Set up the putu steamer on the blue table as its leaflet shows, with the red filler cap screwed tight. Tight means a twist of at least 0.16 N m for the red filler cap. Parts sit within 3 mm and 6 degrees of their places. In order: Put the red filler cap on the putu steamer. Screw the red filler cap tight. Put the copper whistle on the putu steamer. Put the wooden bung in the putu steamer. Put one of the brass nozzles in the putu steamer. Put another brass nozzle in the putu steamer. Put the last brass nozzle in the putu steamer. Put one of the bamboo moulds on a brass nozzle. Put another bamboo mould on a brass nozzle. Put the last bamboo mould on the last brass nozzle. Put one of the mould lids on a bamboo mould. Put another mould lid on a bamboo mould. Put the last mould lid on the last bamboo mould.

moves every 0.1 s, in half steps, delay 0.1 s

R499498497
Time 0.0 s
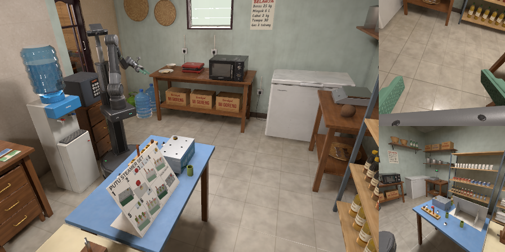C528 R385666860580554475486475404110e324574809

R499494497
R501480496e500482500
R501462496e500464500
R499454497e501456498
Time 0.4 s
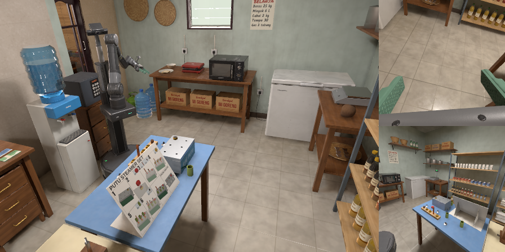C528 R385663860580554475487475404110e324573808

R499454497e499458497
R501460496e499460502
R501474496e501466509
hold
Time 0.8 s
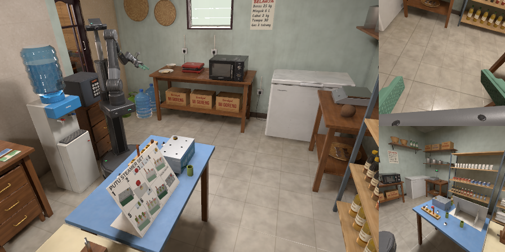C528 R385654860580554475486475404110e324563808

hold
hold
hold
hold
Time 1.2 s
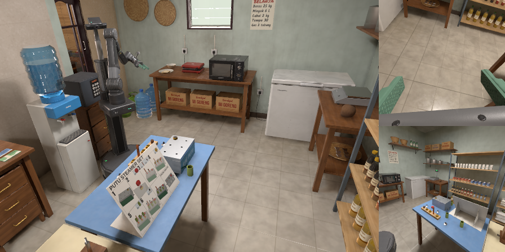C528 R385653860580554475486475404110e324561809

hold
B501502499
B503505497
B504509496
B505512495
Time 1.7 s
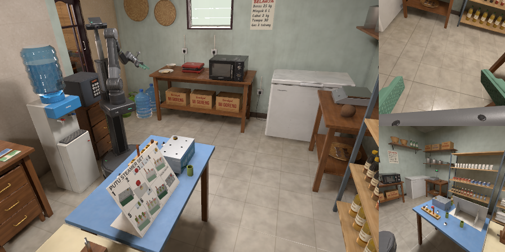C528 R387653860580554474486475404110e325561809

B507515493
B509518491
B510521490
B511524489
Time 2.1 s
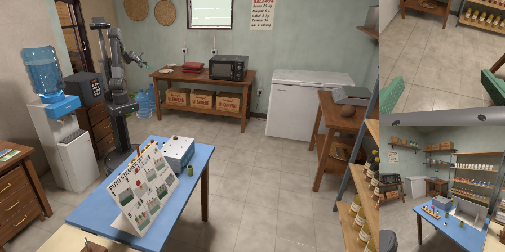C528 R396653860580554472484475405110e332561810

B513526488
B515529486
B516532484
B517535483
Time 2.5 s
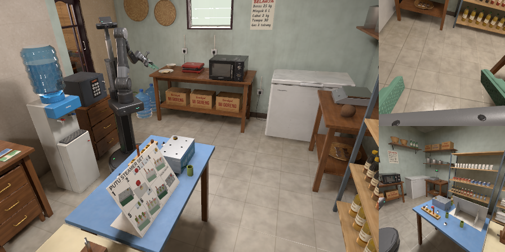C528 R412653859578554469480475405110e345561812

B518537482
B519540481
B521542480
B522545479
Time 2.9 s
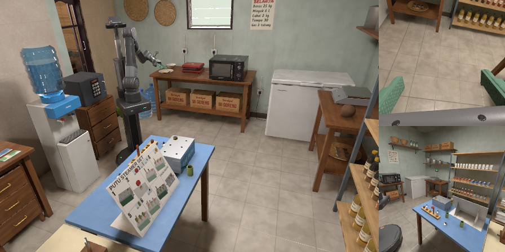C528 R434653857576554465475475407110e364561814

B523547477
B525549476
B526551476
B527553475
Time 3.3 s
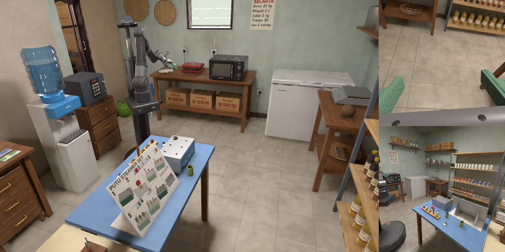C528 R462653852574554459468475409110e388561814

B527555473
B528557472
B529558472
B530559472
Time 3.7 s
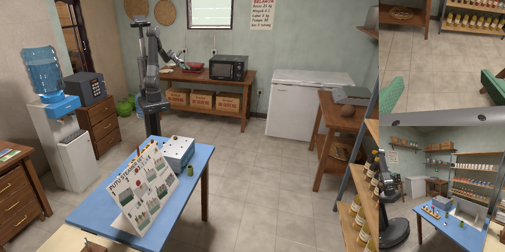C528 R494653845570554453460475412110e417561813

B531561471
B532563470
B532564469
B532564469
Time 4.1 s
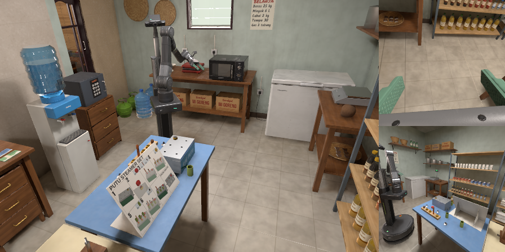C528 R528653833566554447453475416110e448561808

B533564469
B534565468
B534566468
B534567468
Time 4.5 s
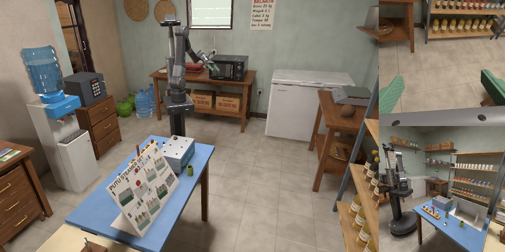C528 R563653817560554441445475421110e481561800

B534567468
B534567468
B534567468
B534567467
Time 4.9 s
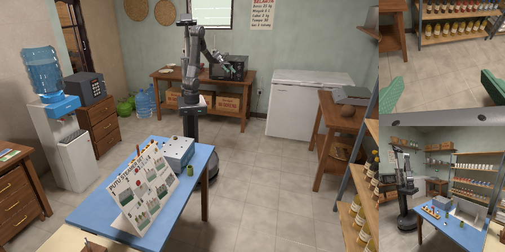C528 R597653798554554435437475427110e514561789

B533567467
B533566468
B533565469
B533565469
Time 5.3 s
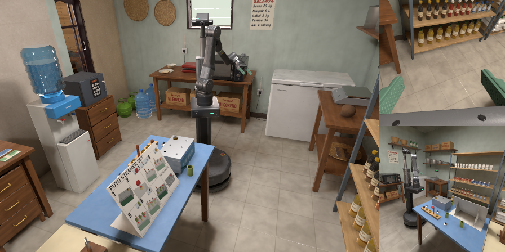C528 R629653775547554430430475433110e545561775

B533564469
B532563470
B531562470
B530560471
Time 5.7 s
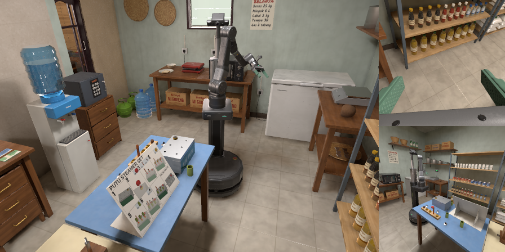C528 R657653750540554426424475440110e574561758

B530559472
R496498499 B529558472
B528556473
B527554474
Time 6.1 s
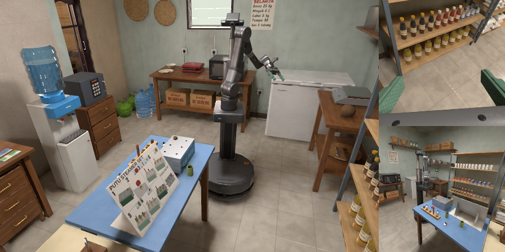C528 R681653725534554423419475447110e599561740

B526552475
B525550475
B524548477
B523547478
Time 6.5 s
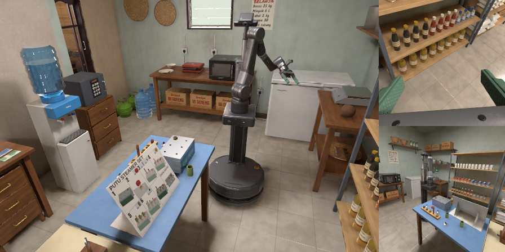C528 R700653702528554420415475454110e619561722

B522544479
B521541480
B519539481
B518537482
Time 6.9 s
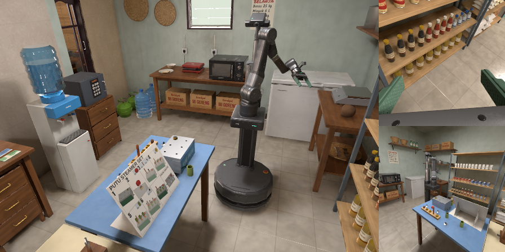C528 R714653681522554419412475459110e636561706

B517534484
B515531486
B513528487
B512525487
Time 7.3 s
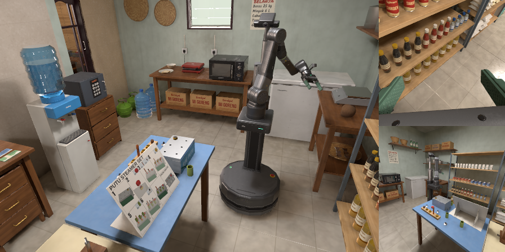C528 R724653665519554418410475463110e648561693

B511523489
B510520491
B508517492
B506513493
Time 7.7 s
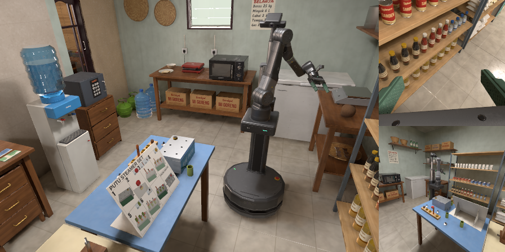C528 R731653654516554417409475466110e655561684

B505510495
B504507497
B502505498
B501502499
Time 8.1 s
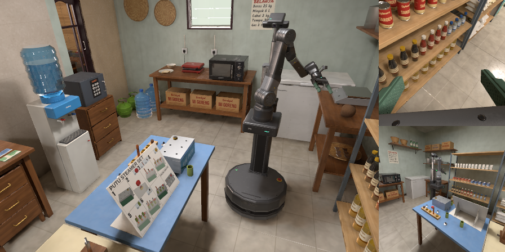C528 R733653649515554417409475467110e659561680

B503502497
B508505492
B513509487
B518513483
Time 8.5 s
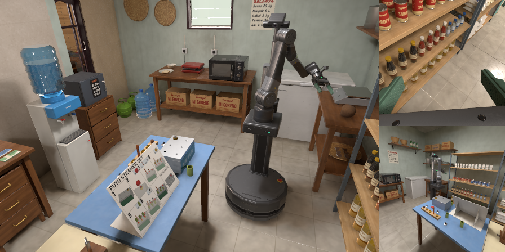C528 R733653645513554417408475469110e659561677

B522516479
B527518474
B532521469
B536524465
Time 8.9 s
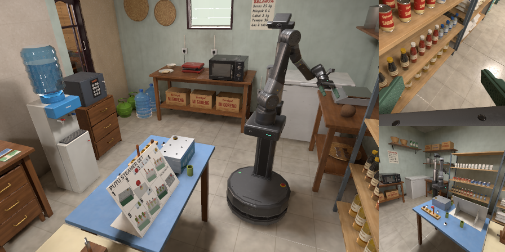C528 R732653625507554416406475476110e661561664

B539527462
B543529459
B547530455
B550532452
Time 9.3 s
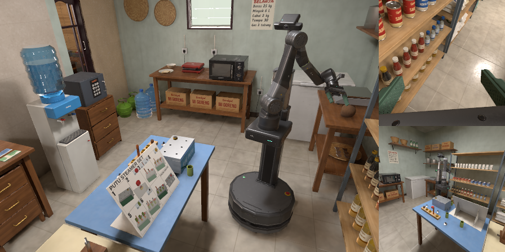C528 R728653593497554416404475487110e661561641

B553534449
B555536447
B557537446
B558538444
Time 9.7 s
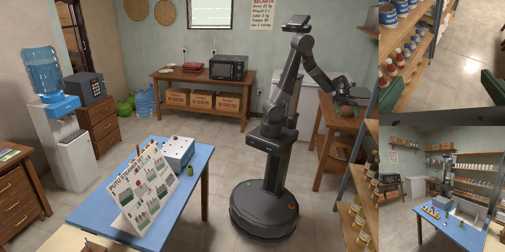C528 R715653552484554417403475503110e658561611

B560538443
B561539442
B561539442
B561539442
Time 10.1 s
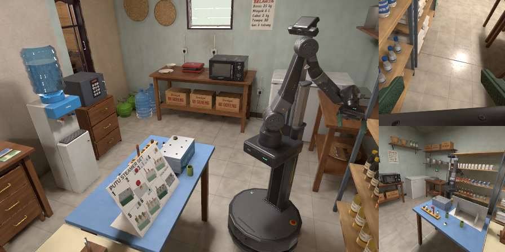C528 R695653509469554422405475520110e649561577

B560538442
B559538443
B558538445
B557537446
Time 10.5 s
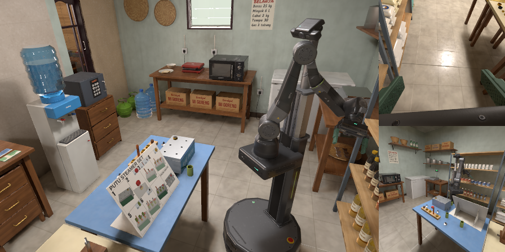C528 R666653470456554428410475536110e633561546

B554535448
B551533451
B548531454
B546530456
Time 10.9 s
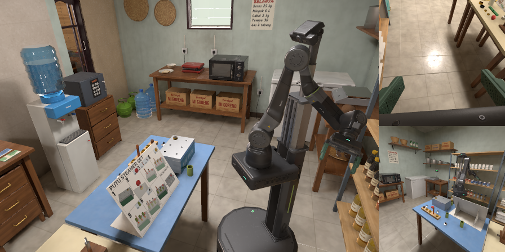C528 R636653441445554436417475550110e615561520

B542528459
B538525463
B534522468
B529520472
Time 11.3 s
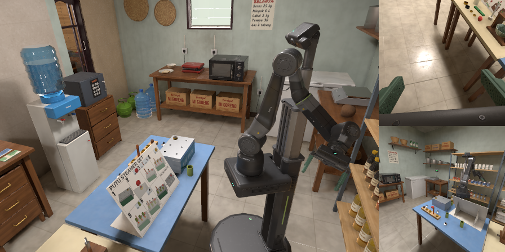C528 R610653421438554443424475559110e597561502

B524517476
B520514480
B516511485
B511508489
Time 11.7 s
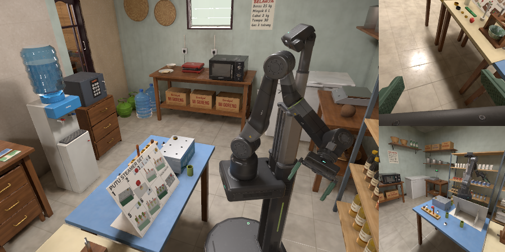C528 R593653412434554448428475565110e586561492

B506504494
hold
hold
hold
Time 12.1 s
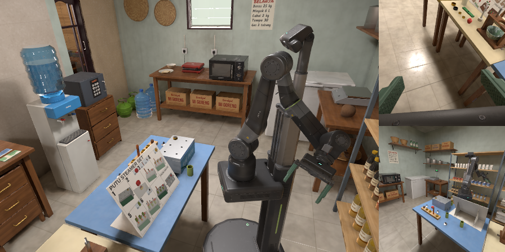C528 R590653410433554449429475566110e582561490

hold
hold
hold
R479496499498508499500
R458492493497520501500
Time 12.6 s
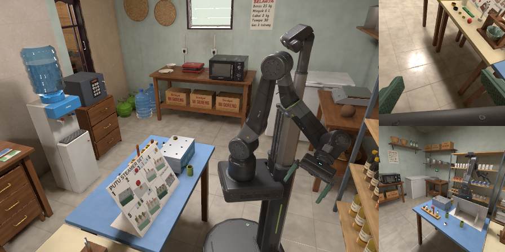C528 R590653410433554449429475566110e582561490

R431486490495532502500
R410482489494542504500
R398480494494548504500
R396480501494550506500
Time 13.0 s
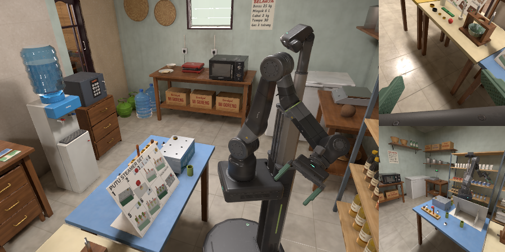C528 R576651408422551464446476581110e581562486

R395478509493552508500
R397478516495554507500
R396478523495554507500
R398478530495554509500
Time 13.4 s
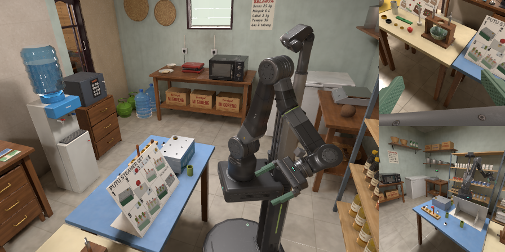C528 R553646409412547495483478596110e578563478

R401478535497554509500
R405478540499554510500
R410476544499554510500
R417478547499552510500
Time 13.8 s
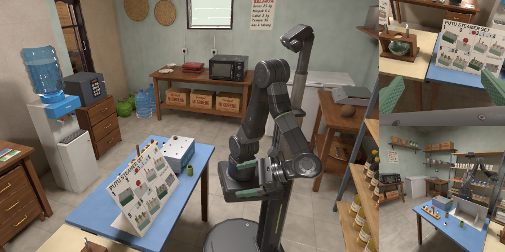C528 R532642416414542530524481595110e571564471

R437484539501540509500
R460488528501526504500
R481492517501514503500
hold
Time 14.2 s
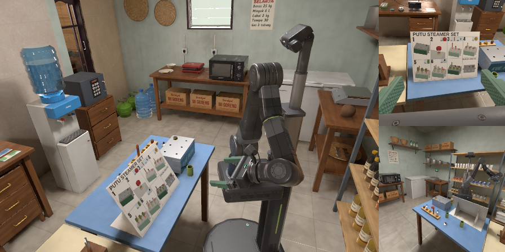C528 R518638424426538555553483583110e565565467

R499500502499500502500
hold
hold
hold
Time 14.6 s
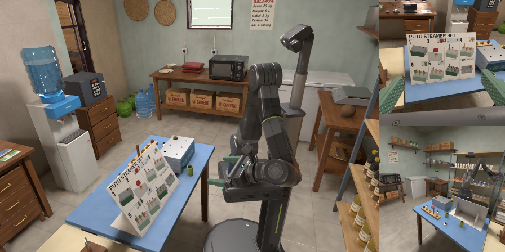C528 R517638424426537557555484582110e564566467

hold
hold
R497498503
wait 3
R478510507497508497460
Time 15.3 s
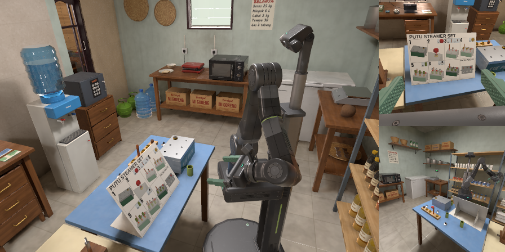C528 R517638424426537557555484582110e564566467

R455520512492516493460
R433528516488524492460
R419532524484530490500
R413530531480532491500
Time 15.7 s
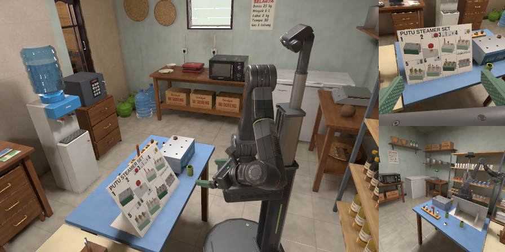C528 R506643427437544564565486574104e560566465

R414526538477534492474
R418520541475534493500
R419516543476532496500
R420512546475530498500
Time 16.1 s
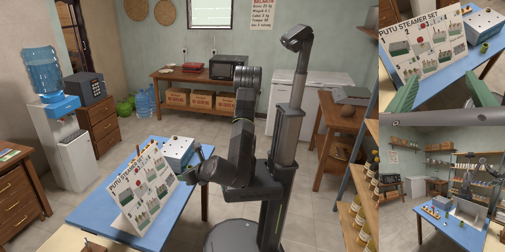C528 R487648435458559569582493557067e548567465

R421512548475532499500
R424508554474532501500
R425506556473532503500
R427502561475532504500
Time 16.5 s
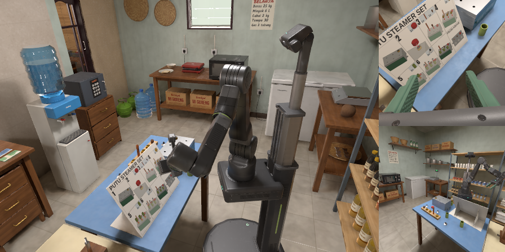C528 R470651446475572564594501535067e539567469

R429500564476530506500
R429500568476530508500
R430500571476532508500
R433498576478532509500
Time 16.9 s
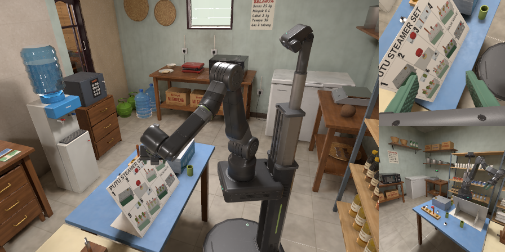C528 R453651460486583554599510510067e531567476

R433498580478532509500
R438498586479532512500
R441500589481532512500
R444502591483532513500
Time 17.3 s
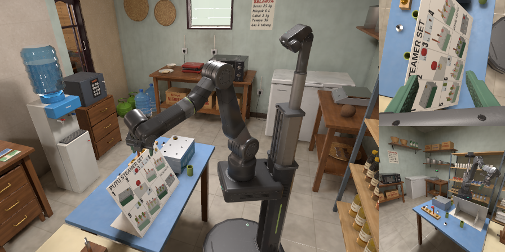C528 R439651478492590542597516483067e524567484

R446504591483530513500
R449504595485530512500
R455508597485530512500
R461512599487530512500
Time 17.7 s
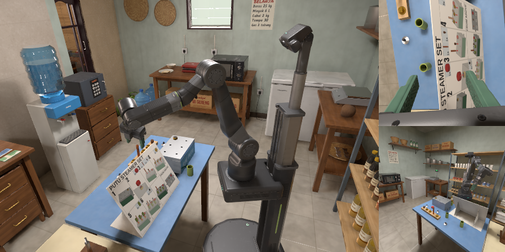C528 R425653501493595531587521455067e516568494

R464514602490528511500
R468518601490528509500
R473522601490528509500
R476526602490528509500
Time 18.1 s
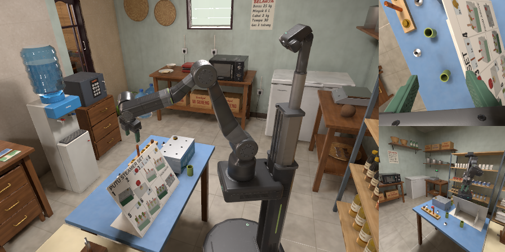C528 R418657521493597525575522438067e511570500

R481530601491526507500
R485534601491526507500
R490538600494526506500
R497540599494524504500
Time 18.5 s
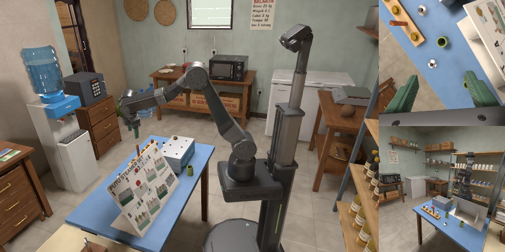C528 R414664543492598519559520422067e503574510

R499544597494524504500
R504550595494524504500
R510554593494524504500
R513556589495522502500
